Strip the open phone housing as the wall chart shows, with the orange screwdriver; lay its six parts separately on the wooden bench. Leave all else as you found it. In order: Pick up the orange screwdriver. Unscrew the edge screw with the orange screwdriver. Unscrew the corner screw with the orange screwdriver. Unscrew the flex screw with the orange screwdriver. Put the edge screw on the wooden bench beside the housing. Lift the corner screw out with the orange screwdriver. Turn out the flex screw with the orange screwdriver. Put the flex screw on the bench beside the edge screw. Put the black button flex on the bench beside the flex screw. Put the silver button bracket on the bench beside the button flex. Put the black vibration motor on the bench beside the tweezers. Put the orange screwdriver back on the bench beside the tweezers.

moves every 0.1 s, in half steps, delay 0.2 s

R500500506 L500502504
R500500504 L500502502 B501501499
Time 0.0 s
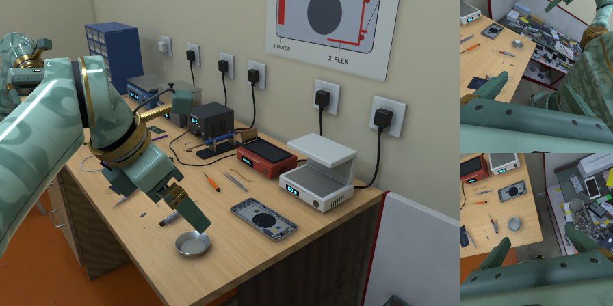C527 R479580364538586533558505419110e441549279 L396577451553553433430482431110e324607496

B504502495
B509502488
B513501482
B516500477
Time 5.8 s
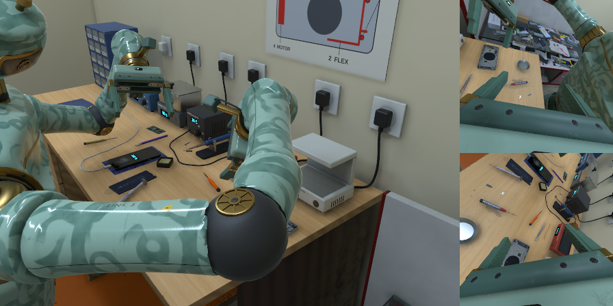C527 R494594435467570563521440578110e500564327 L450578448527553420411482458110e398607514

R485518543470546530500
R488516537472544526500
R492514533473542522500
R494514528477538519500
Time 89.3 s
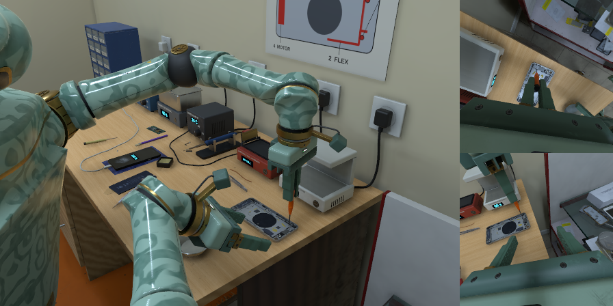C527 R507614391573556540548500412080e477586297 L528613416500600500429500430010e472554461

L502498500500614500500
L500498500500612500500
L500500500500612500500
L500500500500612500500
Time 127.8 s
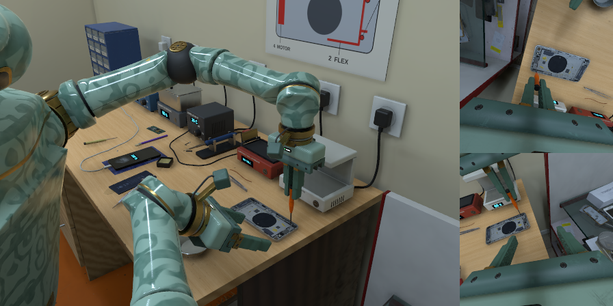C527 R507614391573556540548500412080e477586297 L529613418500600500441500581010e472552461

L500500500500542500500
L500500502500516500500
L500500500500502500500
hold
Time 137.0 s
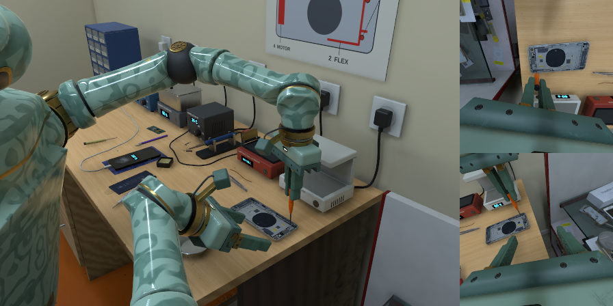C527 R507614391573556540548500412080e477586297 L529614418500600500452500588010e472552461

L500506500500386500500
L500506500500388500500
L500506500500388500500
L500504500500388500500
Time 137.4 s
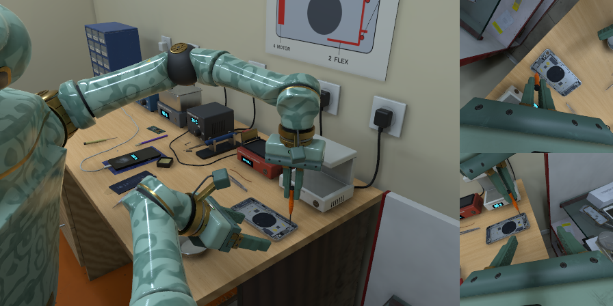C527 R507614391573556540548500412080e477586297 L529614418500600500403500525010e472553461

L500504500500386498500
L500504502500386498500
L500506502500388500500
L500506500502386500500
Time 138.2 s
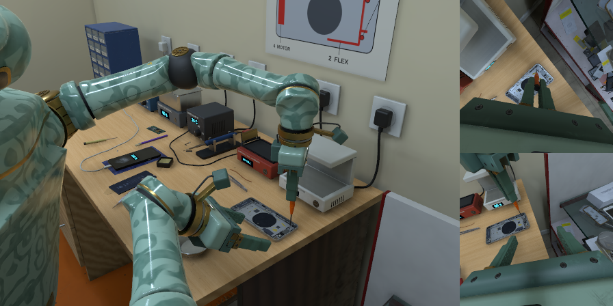C527 R507614391573556540548500412080e477586297 L529614417500600500481500402010e472556462

L500506502500386500500
L500504500502388502500
L500504500500388502500
L500504500500388502500
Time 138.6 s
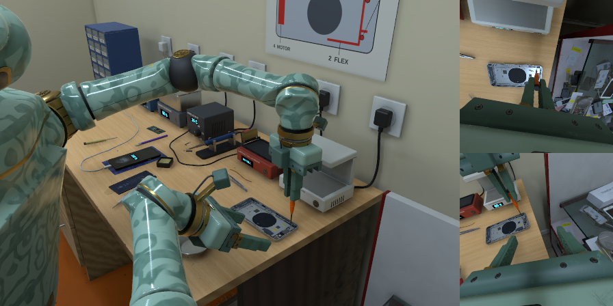C527 R507614391573556540548500412080e477586297 L529614418501600499559499419010e472558463

L500504502500388500500
L500504502500388502500
L500502502500386502500
L500502502502388502500
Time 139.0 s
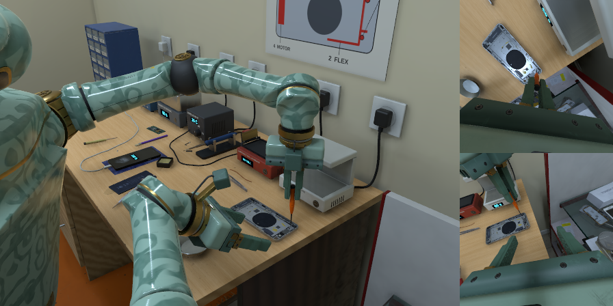C527 R507614391573556540548500412080e477586297 L529614417500600499599499488010e473559463

L500502500502386500500
L500502500500396500500
L500502500500414500500
L500502502500442500500
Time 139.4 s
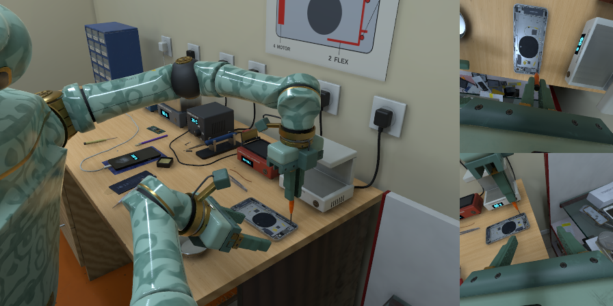C527 R507614391573556540548500412080e477586297 L530614418500600500577500563010e473561463

L500502500500474500500
hold
L500502500500500500500
hold
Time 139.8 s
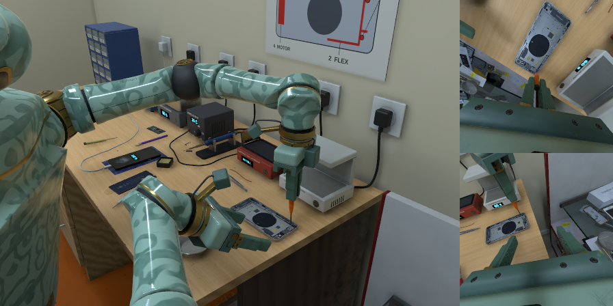C527 R507614391573556540548500412080e477586297 L530614418500600500551500586010e473563463

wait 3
L500498500
L500496500500508500500
L498496500500546500500
L498496498500588500500
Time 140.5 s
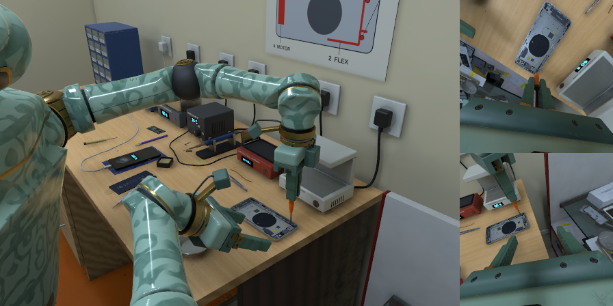C527 R507614391573556540548500412080e477586297 L530614418500600500551500586010e473563463

L498498498500608500500
L500498498500612500500
L498500500500614500500
L498500500500614500500
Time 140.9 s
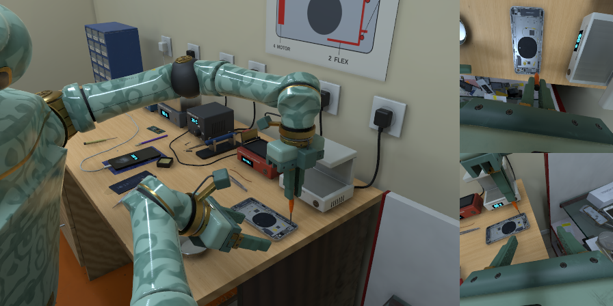C527 R507614391573556540548500412080e477586297 L529613418500600500591500541010e473561463

L498500500500614500500
L500498500500612500500
L498498500500614500500
L498498500500614500500
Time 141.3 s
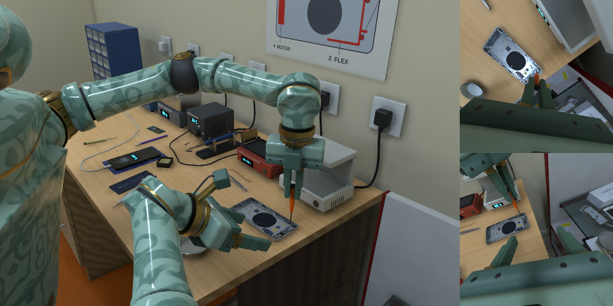C527 R507614391573556540548500412080e477586297 L529613418500600500592500461010e473559462

L498498502500612498500
L498498502500610500500
L498500502500612500500
L500500500500614500500
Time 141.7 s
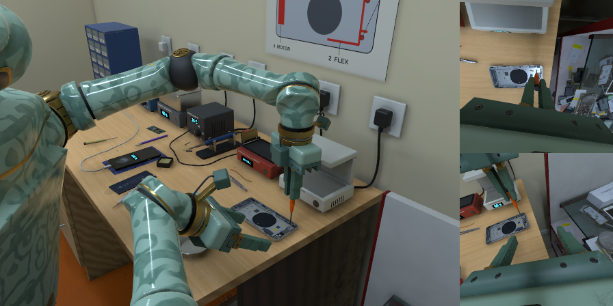C527 R507614391573556540548500412080e477586297 L529613418500600500535500406010e472557462

L500500500500612500500
L500500500500614500500
L500498500500614500500
L500500502500612500500
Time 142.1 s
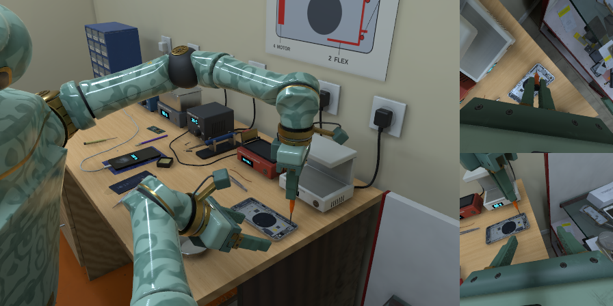C527 R507614391573556540548500412080e477586297 L529613418500600500456500410010e472555462

L500500502500614500500
L500500500500614500500
L500498500500614500500
L500498500500612502500
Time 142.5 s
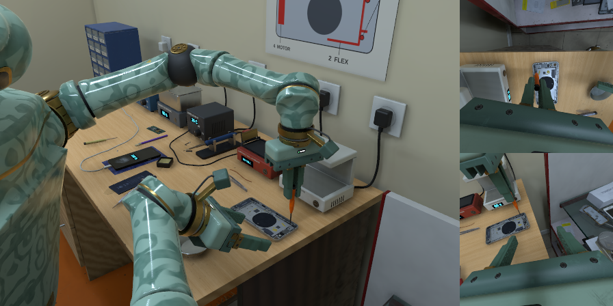C527 R507614391573556540548500412080e477586297 L529613418500600500404500472010e472554462

L500498500500612502500
L500500500500612500500
L500500500500614500500
L500500500500608500500
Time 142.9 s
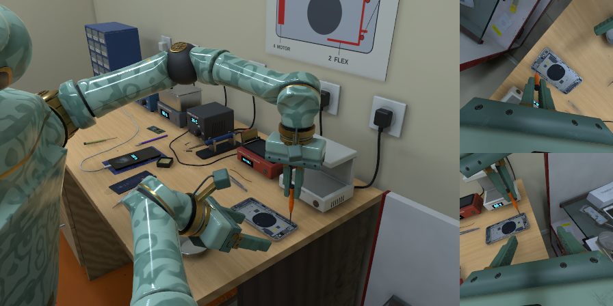C527 R507614391573556540548500412080e477586297 L529613418500600500414500550010e472553461

L500498498500594500500
L500498498500574500500
L500500500500542500500
hold
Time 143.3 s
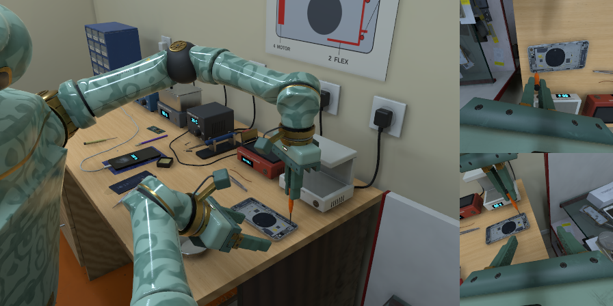C527 R507614391573556540548500412080e477586297 L529613418500600500469500595010e472552461

L498500500500502500500
L498498500
hold
hold
hold
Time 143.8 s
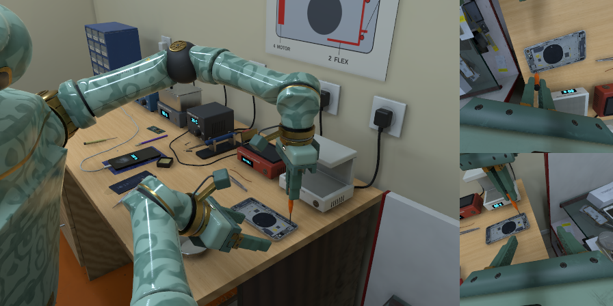C527 R507614391573556540548500412080e477586297 L529613418500600500481500598010e472552461

L500500500
L500502500
L500504500500476500500
L498504500500432500500
L498504500500400500500
L498504500500388500500
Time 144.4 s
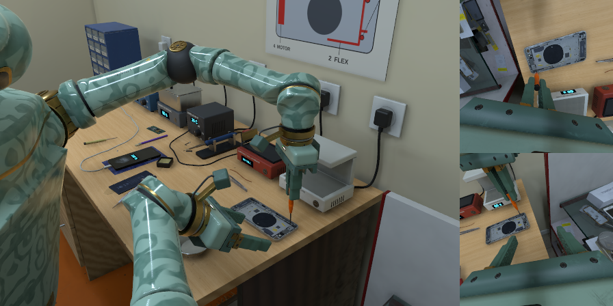C527 R507614391573556540548500412080e477586297 L529614418500600500475500597010e472552461

L500506500500388500500
L500506500500388500500
L500504500500388500500
L500504500500388500500
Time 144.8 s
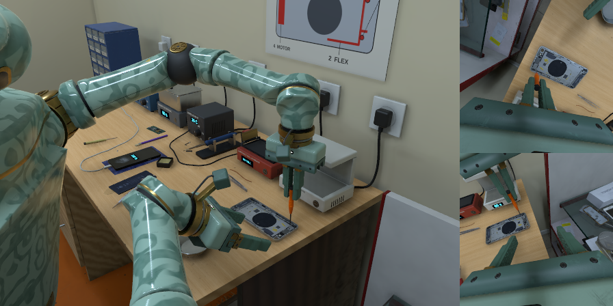C527 R507614391573556540548500412080e477586297 L529614418500600500415500553010e472553461

L500506500500388500500
L500504500500386500500
L500504500500386498500
L500504500500386498500
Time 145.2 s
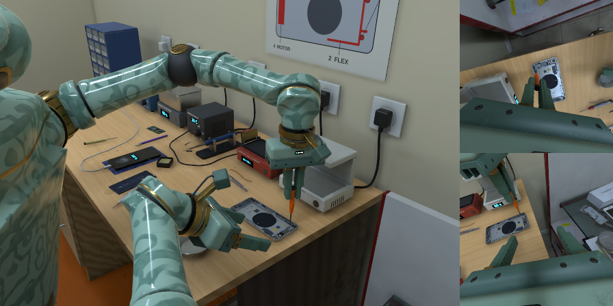C527 R507614391573556540548500412080e477586297 L529614418499600500403499474010e472554461

L500506500500388500500
L500506500500388500500
L500504500500388500500
L502506500500386500500
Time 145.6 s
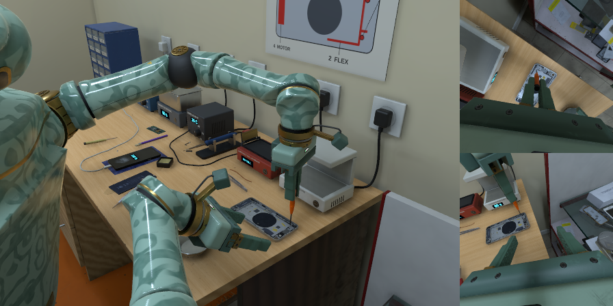C527 R507614391573556540548500412080e477586297 L529614418500600500453500412010e472555462

L502504500500388500500
L502504500500388500500
L502504502500388498500
L502504502502388500500
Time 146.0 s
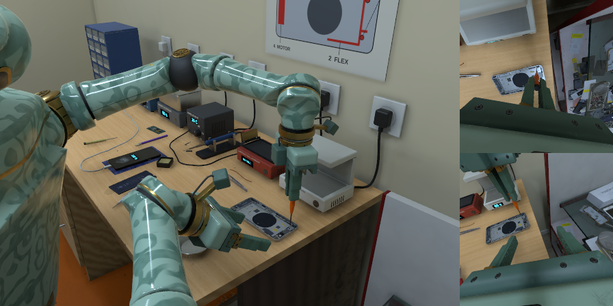C527 R507614391573556540548500412080e477586297 L529614418499600500532500405010e473557462

L502504502502388500500
L500504500502386500500
L500504502500388500500
L500504502500386500500
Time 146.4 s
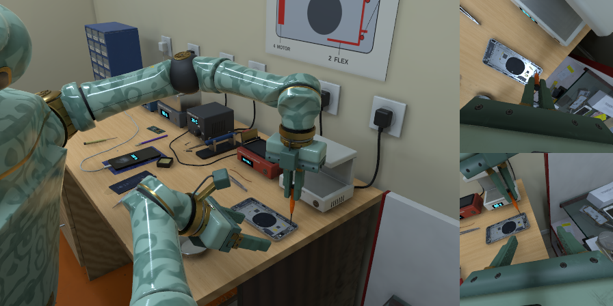C527 R507614391573556540548500412080e477586297 L529614418499600500591500459010e473559462

L500502502500386500500
L500502500500388500500
L500502500500398500500
L500502500500414500500
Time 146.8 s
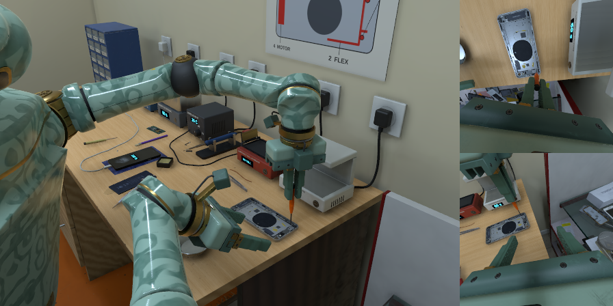C527 R507614391573556540548500412080e477586297 L529614418500600500592500538010e473561463

L500502500500440500500
hold
L500502502500494500500
hold
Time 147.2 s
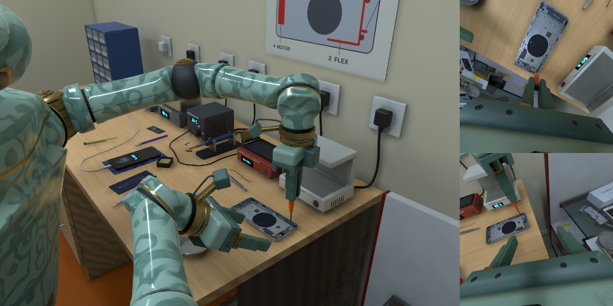C527 R507614391573556540548500412080e477586297 L530614418500600500553500585010e473563463

hold
hold
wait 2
L500498500
L500496500500508500500
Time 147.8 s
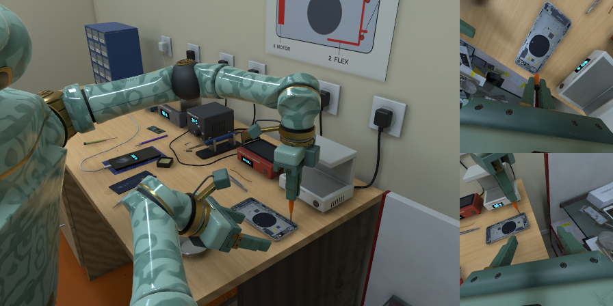C527 R507614391573556540548500412080e477586297 L530614418500600500550500586010e473563463

L500494500500546500500
L498496498500588500500
L498498498500610500500
L498500498500612500500
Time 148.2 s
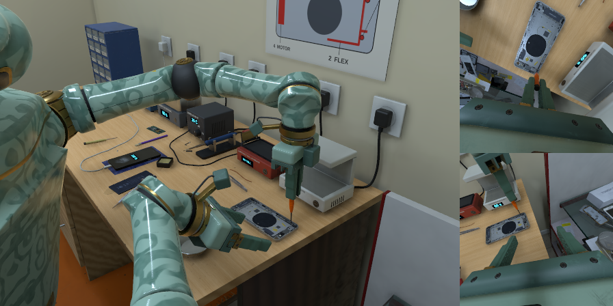C527 R507614391573556540548500412080e477586297 L530613418500600500568500574010e473562463

L498500500500614500500
L498500500500612500500
L498498500500612500500
L500498500500614498500
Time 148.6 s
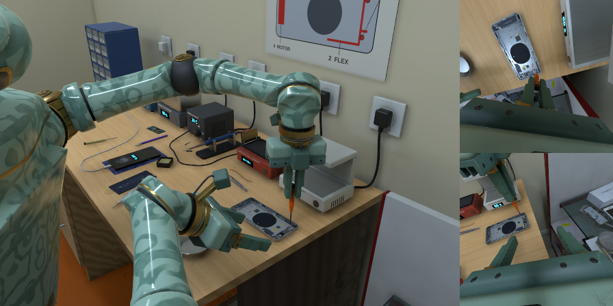C527 R507614391573556540548500412080e477586297 L529613418499600500600501502010e473560463

L498498500500614498500
L498498500500612500500
L498498502500612500500
L500498500500612500500
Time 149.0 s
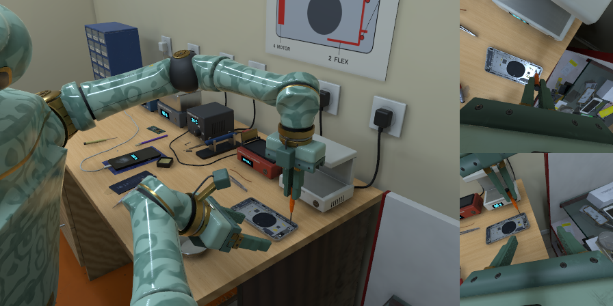C527 R507614391573556540548500412080e477586297 L529613418500600500569500428010e473558463

L500500502500614500500
L498500500500612500500
L498498502500612500500
L500498502500612500500
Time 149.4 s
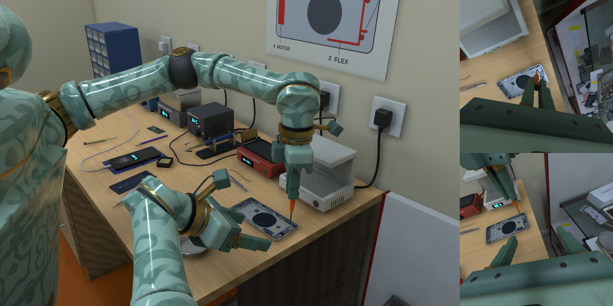C527 R507614391573556540548500412080e477586297 L529613418500600500494500400010e472556462

L500498500500614500500
L500500500500614500500
L500500500500612500500
L500498500500614500500
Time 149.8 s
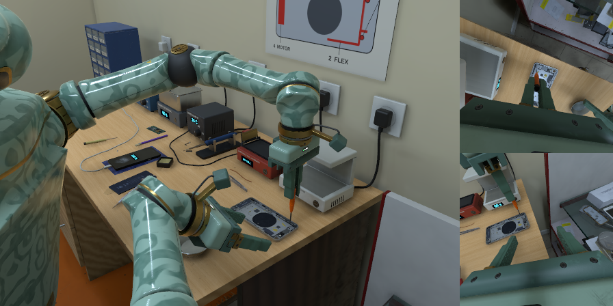C527 R507614391573556540548500412080e477586297 L529613418500600500424500435010e472554462

L500498500500612500500
L500500500500612500500
L500500500500612500500
L500500500500614500500
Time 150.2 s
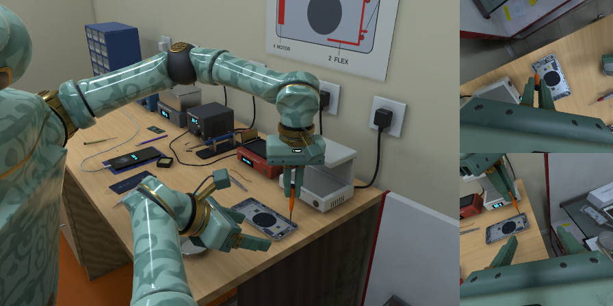C527 R507614391573556540548500412080e477586297 L529613418500600500401500512010e472553461

L500498500500614500500
L500500500500610502500
L500500500500594502500
L500498498500574500500
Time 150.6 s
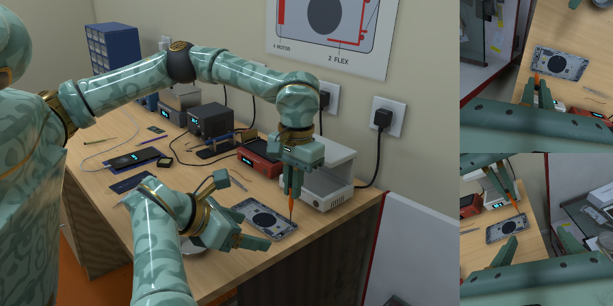C527 R507614391573556540548500412080e477586297 L529613418500600500441500581010e472552461

L500498500500542498500
hold
L500500500500502500500
hold
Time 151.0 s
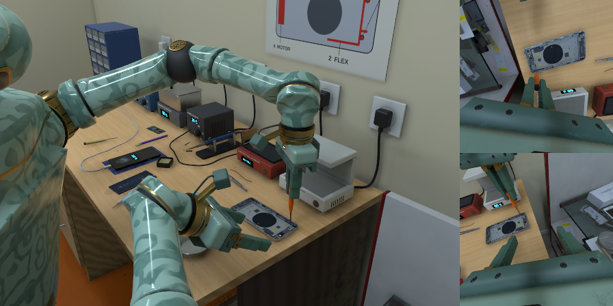C527 R507614391573556540548500412080e477586297 L529613418500600500481500598010e472552461

hold
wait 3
L500502500
L500502500500476500500
L500504500500432500500
